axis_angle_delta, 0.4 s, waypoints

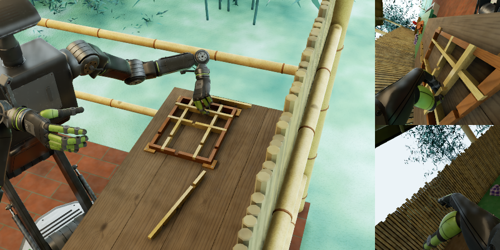R 449 -25 1297, 49 86 -11, 87 -47 15, 96, tips 15 -12 123, 21 106 124, 4 106 125, -13 107 122, -28 104 102. L 230 646 809, 44 12 -89, -36 93 -5, 6, tips 15 -36 124, 23 -57 125, 7 -57 125, -10 -41 59, -19 -35 60. Base. Camera 1230 -379 1998, -55 50 -66, 69 72 -3

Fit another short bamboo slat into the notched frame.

right position: 0.0 0.0 0.0; rotation: 0.82 -0.57 0.02 0.1
left position: -0.1 0.0 -0.7; gripper: 0.0; thumb: 0.3 -2.5 -1.1; index: -0.2 1.5 -0.6; middle: -0.1 1.3 -0.7; ring: 0.0 0.0 -0.1; little: 0.1 0.0 0.0
base: 0.0 0.0 0.0
